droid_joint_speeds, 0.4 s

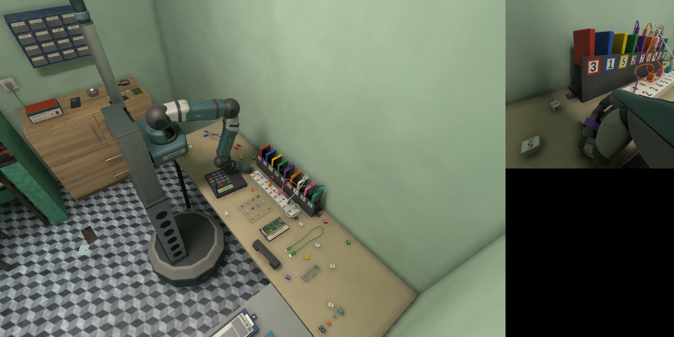R joints 13 89 110 -70 53, 495 -64 -3, 50 38 -78, 61 -80 0, 1, tips 18 36 105, 18 61 106, 6 44 63. Torso joints 806. Base. Camera -174 -1052 1249, 41 55 -73, 82 -58 1

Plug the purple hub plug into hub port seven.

[-0.01, -0.04, 0.08, -0.12, 0.14, 1.00, 0.001, -0.014, 0.008, -0.003, 0.015, 0.010, 0.000, 0.002, -0.002, 0.000, 0.000, 0.000, 0.000]
